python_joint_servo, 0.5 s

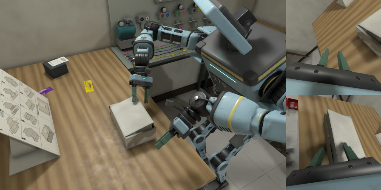R joints 129 56 -100 116 93 -38 -39, 537 -127 918, 35 64 -68, 90 -2 44, 60. L joints 149 39 -118 122 47 -68 46, 593 169 961, 79 2 -61, -47 -63 -62, 28. Torso joints 337. Base. Camera 827 542 1550, -32 -70 -63, -91 42 -1
right.servo_j([2.253, 0.972, -1.750, 2.031, 1.631, -0.655, -0.685])
right.gripper.move(0.060)
left.servo_j([2.602, 0.680, -2.062, 2.126, 0.825, -1.189, 0.806])
left.gripper.move(0.028)
torso.move(0.337)
base.move(0.000, 0.000, 0.000)

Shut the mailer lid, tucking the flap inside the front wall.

right.servo_j([2.218, 0.965, -1.803, 2.028, 1.577, -0.593, -0.678])
left.servo_j([2.607, 0.789, -2.042, 2.131, 0.871, -1.100, 0.170])
torso.move(0.336)
